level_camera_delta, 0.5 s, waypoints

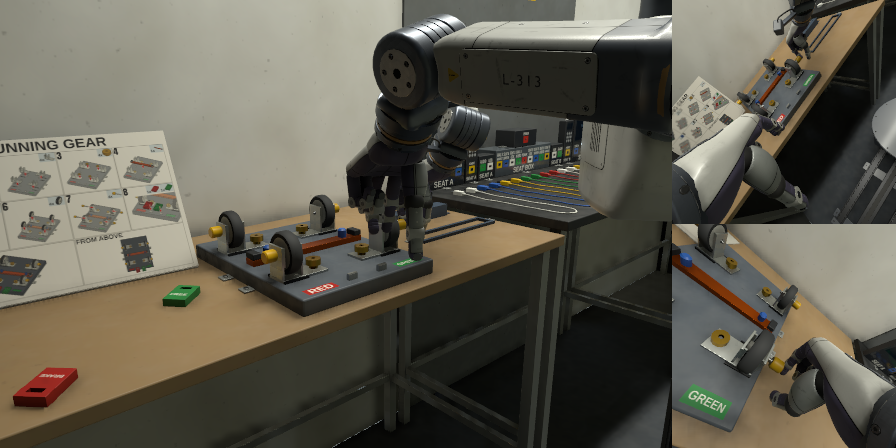R 148 266 1001, 0 100 1, -60 -1 80, 16, tips 15 24 125, 16 66 125, 6 44 74, -10 40 66, -21 39 59. L 69 173 597, 0 100 0, 25 0 -97, 96, tips 15 12 123, 24 -106 124, 6 -106 125, -10 -40 66, -21 -39 60. Base. Camera 1164, -1 25 97, 100 2 0

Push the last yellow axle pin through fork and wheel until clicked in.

R495499496499497500501t500500500i499503500m500500500r500500500l500500500 L500500500t500500500i500500500m500500500r500500499l500500500 B500500500
